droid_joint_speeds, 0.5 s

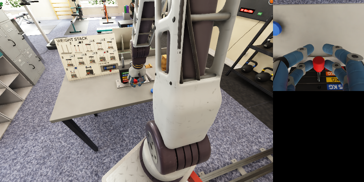R joints 27 15 135 1 19 -94, 674 -188 884, 18 -8 -98, 42 91 0, 16, tips 18 -16 147, 18 16 146, -18 18 147, -18 -18 147. Torso joints 356. Base. Head -41 46. Camera 292 138 1329, 53 -45 -72, -65 -76 0

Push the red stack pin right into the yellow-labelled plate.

[-0.01, 0.11, -0.18, -0.01, 0.07, 0.01, 0.88, 0.000, 0.000, 0.000, 0.000, 0.000, 0.000, 0.000, -0.003, -0.002, 0.000, 0.002, -0.001, 0.000, 0.000, 0.000, 0.000, 0.00, 0.00]
